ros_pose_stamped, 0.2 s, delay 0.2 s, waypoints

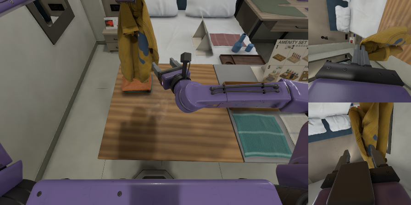R 528 -37 399, 92 35 -20, -35 94 0, 65. L 611 64 601, 82 -6 -58, -57 5 -82, 3. Base. Head 0 57. Camera 120 0 755, 54 0 -84, 0 -100 0
right_pose: {position: {x: 0.5283, y: -0.0372, z: 0.3988}, orientation: {x: -0.139, y: 0.763, z: 0.113, w: 0.621}}
right_gripper: {position: 0.0650}
left_pose: {position: {x: 0.6112, y: 0.0641, z: 0.6009}, orientation: {x: -0.602, y: 0.652, z: -0.338, w: 0.313}}
left_gripper: {position: 0.0025}
base: {forward: 0.0000, left: 0.0000, turn_left: 0.000}
head: {pan: -0.001, tilt: 0.999}

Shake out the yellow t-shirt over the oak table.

right_pose: {position: {x: 0.5593, y: -0.0214, z: 0.3961}, orientation: {x: -0.143, y: 0.763, z: 0.109, w: 0.621}}
right_gripper: {position: 0.0390}
left_pose: {position: {x: 0.6109, y: 0.0643, z: 0.6014}, orientation: {x: -0.605, y: 0.652, z: -0.335, w: 0.311}}
left_gripper: {position: 0.0029}
base: {forward: 0.0000, left: 0.0000, turn_left: 0.001}
head: {pan: -0.014, tilt: 0.983}
